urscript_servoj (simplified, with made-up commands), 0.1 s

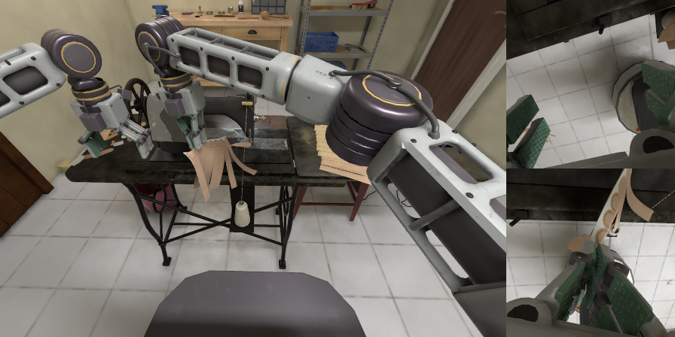R joints 101 -11 -87 54 -84 103 -100, 570 164 925, -1 -11 -99, -25 -96 11, 3. L joints 95 68 -81 107 96 -103 40, 526 347 912, 0 0 -100, 0 -100 0, 112. Torso joints 163. Camera 109 5 1254, 73 2 -68, 2 -100 0
right: servoj([1.7609, -0.1886, -1.5138, 0.9386, -1.4718, 1.8001, -1.7528])
right: rq_move(249)
left: servoj([1.6609, 1.1805, -1.4145, 1.8631, 1.6716, -1.7894, 0.6976])
left: rq_move(0)
set_torso([0.163])

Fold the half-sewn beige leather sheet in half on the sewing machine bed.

right: servoj([1.7622, -0.2000, -1.5121, 0.9272, -1.4619, 1.8177, -1.7698])
right: rq_move(244)
